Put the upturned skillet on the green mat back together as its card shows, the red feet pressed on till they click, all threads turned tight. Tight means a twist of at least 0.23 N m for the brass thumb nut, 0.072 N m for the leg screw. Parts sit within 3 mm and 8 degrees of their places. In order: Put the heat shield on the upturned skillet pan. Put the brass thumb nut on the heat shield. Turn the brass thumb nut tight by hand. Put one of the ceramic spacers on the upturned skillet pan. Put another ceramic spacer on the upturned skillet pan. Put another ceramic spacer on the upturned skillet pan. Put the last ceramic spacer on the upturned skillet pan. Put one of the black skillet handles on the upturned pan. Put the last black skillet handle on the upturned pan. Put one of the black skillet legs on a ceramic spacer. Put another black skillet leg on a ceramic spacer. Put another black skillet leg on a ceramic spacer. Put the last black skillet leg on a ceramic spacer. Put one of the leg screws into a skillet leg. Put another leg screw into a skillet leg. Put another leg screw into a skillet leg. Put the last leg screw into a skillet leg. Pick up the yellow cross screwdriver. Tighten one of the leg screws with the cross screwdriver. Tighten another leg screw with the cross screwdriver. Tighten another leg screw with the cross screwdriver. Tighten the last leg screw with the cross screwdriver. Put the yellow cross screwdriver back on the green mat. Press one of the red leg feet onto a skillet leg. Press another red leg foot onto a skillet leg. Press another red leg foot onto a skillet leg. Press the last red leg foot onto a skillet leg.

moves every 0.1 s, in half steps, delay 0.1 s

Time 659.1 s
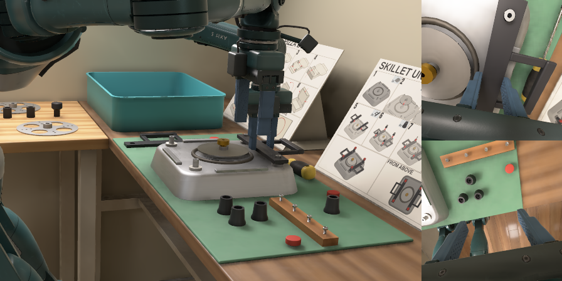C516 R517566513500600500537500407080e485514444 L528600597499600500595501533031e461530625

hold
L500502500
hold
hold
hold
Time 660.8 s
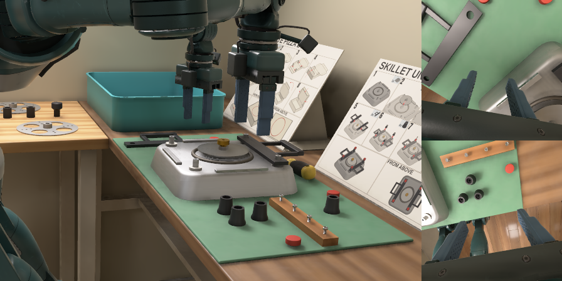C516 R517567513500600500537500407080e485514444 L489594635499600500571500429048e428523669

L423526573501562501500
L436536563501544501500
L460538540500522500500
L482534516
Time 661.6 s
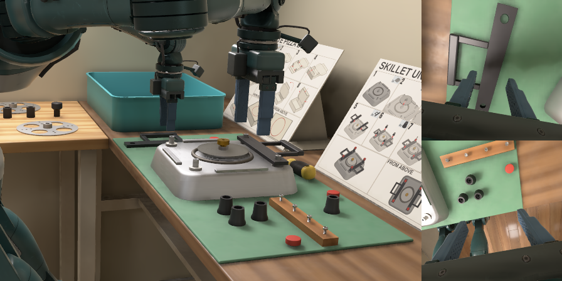C516 R517566513500600500537500407080e485514444 L472604651499600500536501407048e407526679

L501516499
L501532499
L500540500
L500540500
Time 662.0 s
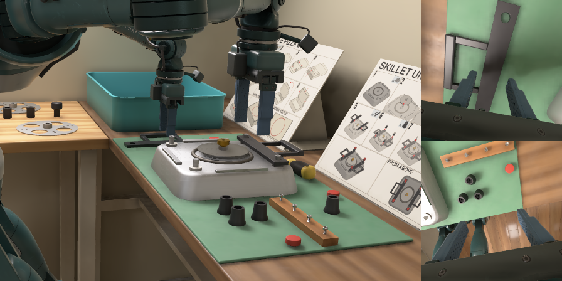C516 R517566513500600500537500407080e485514444 L472608651498600500536501407048e408527678

L501530501
L500520500
hold
hold
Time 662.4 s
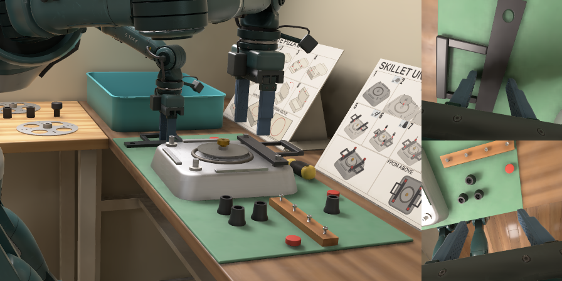C516 R517566513500600500537500407080e485514444 L472614651498600500536501407048e410530678

hold
L500500500501500499460
L500500500501500499460
L500500500500500500460
L500500500500500500462
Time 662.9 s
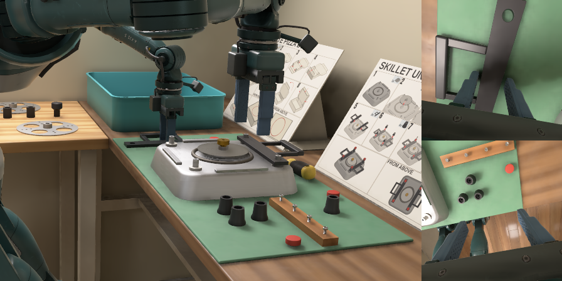C516 R517566513500600500537500407080e485514444 L472614651499600501536501407038e410530678

hold
hold
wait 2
L500478497
L501454490500498500500
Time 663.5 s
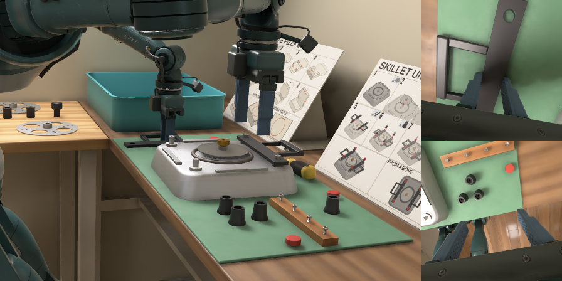C516 R517566513500600500537500407080e485514444 L472614651499600501536501407031e410530678

L507432463500482500500e513470498
L512426434499464501500
L516438422500450500500
L517456417500442500500
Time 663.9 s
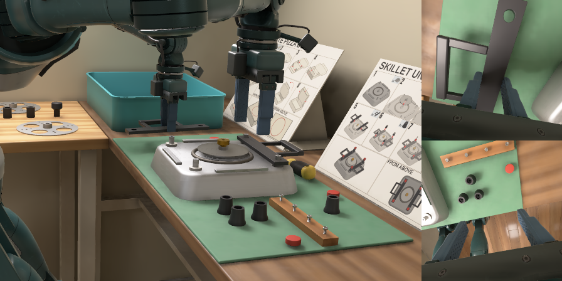C516 R517566513500600500537500407080e485514444 L474601643499600500548501412031e412525677

L517466415500436500500
L517472412500434500500
L518478410500434500500
L518480410500436500500
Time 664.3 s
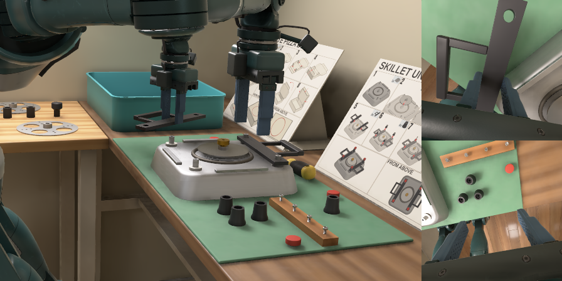C516 R517567513500600500537500407080e485514444 L478593625499600501582501443031e423523673

L518480410500434500500e566490458
L518480410499434499500
L518482410499434499500
L518482410500436500500
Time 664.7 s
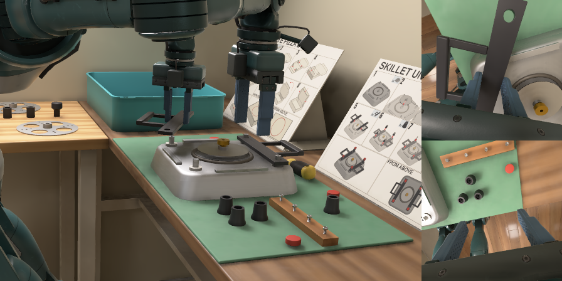C516 R517567513500600500537500407080e485514444 L482589605499600501599501488031e437522663

L518486410500444500500
L517492415500456500500
L512504440499476499500
L507514469499492499500
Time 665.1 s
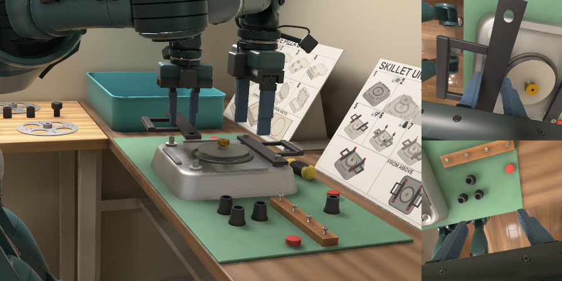C516 R517566513500600500537500407080e485514444 L485586586499600501596501529031e449522650

L501512490
L500504497
L500500500500500500500
hold
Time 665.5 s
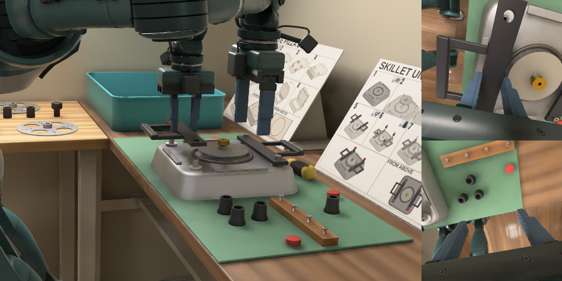C516 R517566513500600500537500407080e485514444 L486588582499600500595500532031e452523647

L500502500
L500516500
L499530501
L499536501
L500534500
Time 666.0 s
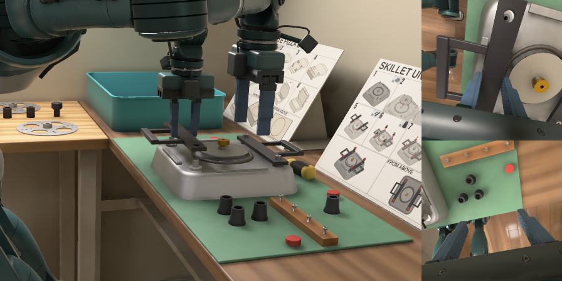C516 R517566513500600500537500407080e485514444 L486592582499600501595500532031e452525647

L501524499
L500514500
L500506503
hold
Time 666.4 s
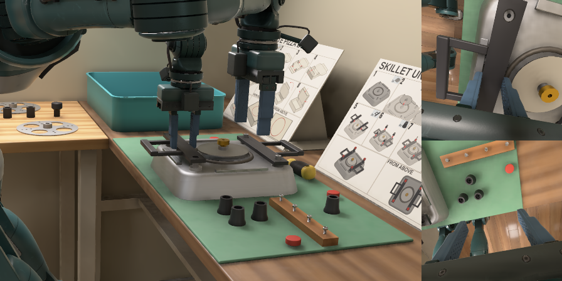C516 R517566513500600500537500407080e485514444 L486597582499600500595501532031e452528646

L500500500
hold
hold
L500506500500498503500
L500512500
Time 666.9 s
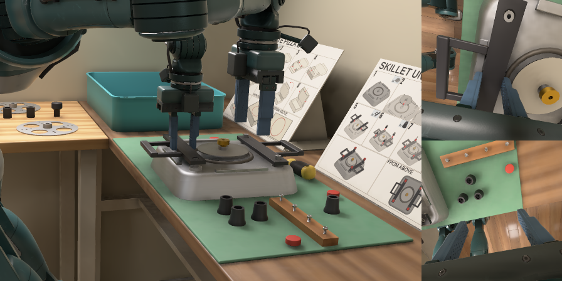C516 R517566513500600500537500407080e485514444 L486598582499600501595501533031e452528646

L500512500
L500508500500500500510
L500504500
hold
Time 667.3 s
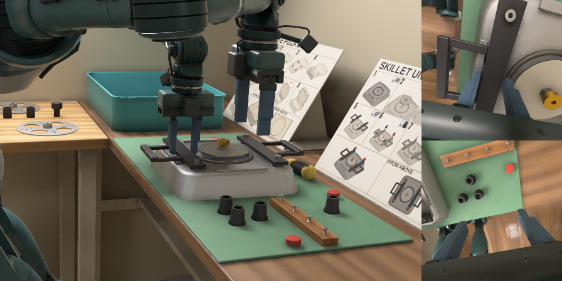C516 R517566513500600500537500407080e485514444 L486600582498600501594502533041e452530646

hold
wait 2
R505516510500502500468 L497480506500502500500
R509536519500504500500 L492458517500506500539
R515560533500510500500e528508532 L485444549500522500500
